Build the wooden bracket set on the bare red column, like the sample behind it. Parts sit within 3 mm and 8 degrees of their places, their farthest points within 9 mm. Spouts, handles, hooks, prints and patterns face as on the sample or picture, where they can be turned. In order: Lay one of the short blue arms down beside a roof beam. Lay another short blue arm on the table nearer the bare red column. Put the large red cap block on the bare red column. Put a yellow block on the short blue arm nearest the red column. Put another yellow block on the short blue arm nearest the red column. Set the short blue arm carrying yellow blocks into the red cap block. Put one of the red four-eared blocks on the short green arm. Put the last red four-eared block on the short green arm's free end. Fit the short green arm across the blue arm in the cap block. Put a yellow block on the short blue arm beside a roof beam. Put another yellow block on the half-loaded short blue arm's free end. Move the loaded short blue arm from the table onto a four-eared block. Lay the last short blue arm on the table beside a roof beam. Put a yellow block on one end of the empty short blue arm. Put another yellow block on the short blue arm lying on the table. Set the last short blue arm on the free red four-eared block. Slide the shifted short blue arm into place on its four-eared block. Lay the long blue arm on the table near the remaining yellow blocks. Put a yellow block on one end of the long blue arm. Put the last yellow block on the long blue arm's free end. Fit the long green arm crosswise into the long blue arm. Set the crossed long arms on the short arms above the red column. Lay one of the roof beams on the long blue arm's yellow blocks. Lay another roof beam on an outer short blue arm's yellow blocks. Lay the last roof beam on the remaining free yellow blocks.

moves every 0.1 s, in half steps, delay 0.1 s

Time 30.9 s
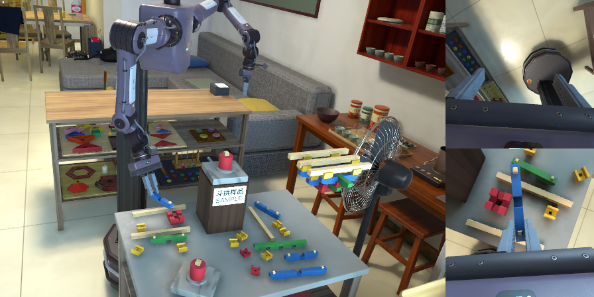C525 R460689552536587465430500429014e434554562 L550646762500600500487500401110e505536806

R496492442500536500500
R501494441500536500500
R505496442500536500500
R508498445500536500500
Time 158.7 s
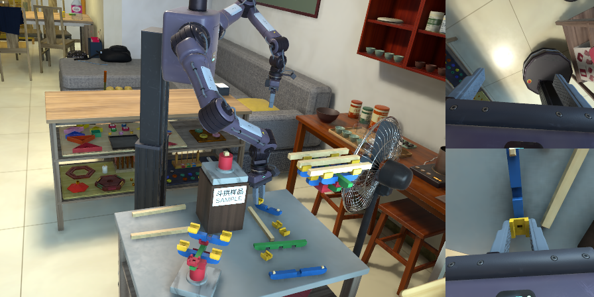C525 R561710588511599489430500429027e508606544 L581646722500600500485500401110e537536766

R500496500514500514511
R497496497517500517500
R497496497514500514500
R500496497508500509500
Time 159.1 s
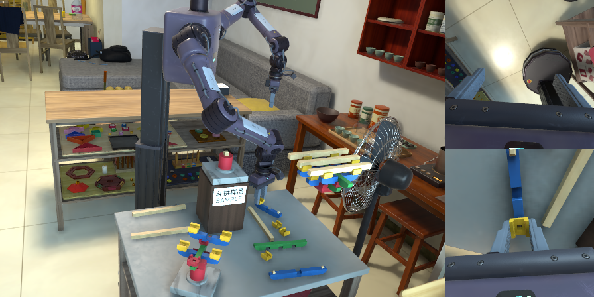C525 R561709588501600499430500429028e509606545 L581646722500600500485500401110e536536767

hold
hold
hold
R499474499
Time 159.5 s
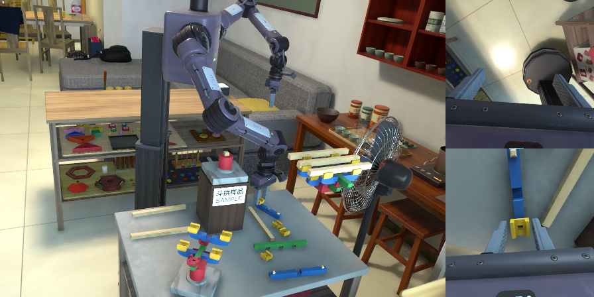C525 R562709588498600501430500429038e510605545 L581646722500600500485500401110e536536767

R499452496500500500506
R503452477
R506466455
R514478428
